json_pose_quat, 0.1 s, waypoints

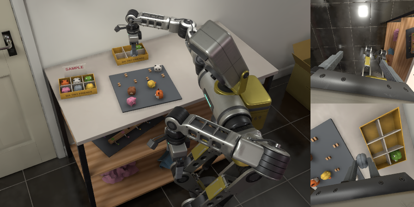R 310 -644 906, 0 1 -100, -7 -100 -1, 30. L 317 250 1066, 0 0 -100, 0 -100 0, 110. Base. Camera 542 935 2028, -16 -70 -69, -98 21 1
{"right": {"position": [0.310, -0.644, 0.906], "rotation": [0.004, -0.999, 0.036, 0.001], "gripper": 0.030}, "left": {"position": [0.317, 0.250, 1.066], "rotation": [0.000, 1.000, 0.000, 0.000], "gripper": 0.110}, "base": [0.000, 0.000, 0.000]}

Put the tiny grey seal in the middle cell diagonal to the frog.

{"right": {"position": [0.314, -0.676, 0.902], "rotation": [-0.002, -1.000, -0.012, -0.001]}}
